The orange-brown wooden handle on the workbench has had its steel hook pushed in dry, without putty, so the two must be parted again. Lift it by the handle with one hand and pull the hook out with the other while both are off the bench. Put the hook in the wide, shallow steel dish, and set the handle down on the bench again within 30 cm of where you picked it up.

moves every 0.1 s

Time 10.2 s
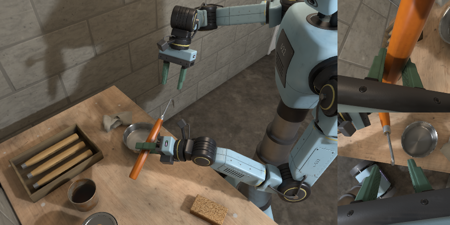C546 R500648423482592465411500545047e534629506 L473679384406523525530591529026e594692358

R500517497500500500491
R499528494
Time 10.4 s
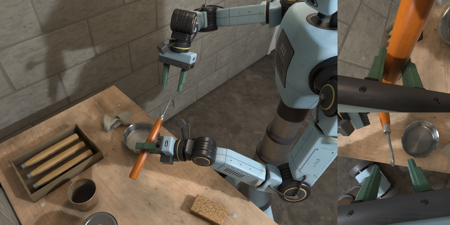C546 R500651422483592465411500545041e534631506 L473679384406523525530591529026e594692358

R498534491500500500490
R497535489
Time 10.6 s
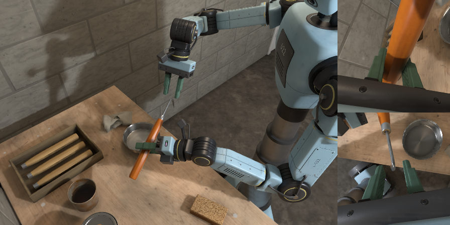C546 R500659420483592465411500545031e535634505 L473679384406523525530591529026e594692358

R496530490500499500496
R496520493
